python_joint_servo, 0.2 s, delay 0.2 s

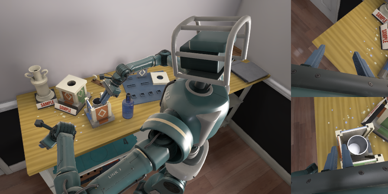R joints 71 29 -79 102 -112 58 10, 490 29 180, 28 54 -80, 89 -45 0, 12. L joints 76 72 -88 112 -131 55 57, 534 355 181, 65 5 -76, 8 -100 0, 70. Torso joints 487. Base. Camera -35 585 968, 31 -64 -70, -86 -51 9
right.servo_j([1.247, 0.499, -1.385, 1.782, -1.948, 1.013, 0.170])
right.gripper.move(0.012)
left.servo_j([1.329, 1.265, -1.529, 1.951, -2.290, 0.962, 0.998])
left.gripper.move(0.070)
torso.move(0.487)
base.move(0.000, 0.000, 0.000)

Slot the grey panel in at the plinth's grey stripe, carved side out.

right.servo_j([1.249, 0.496, -1.385, 1.776, -1.945, 1.014, 0.168])
left.servo_j([1.328, 1.265, -1.529, 1.947, -2.288, 0.959, 0.996])
base.move(0.001, 0.003, -0.008)
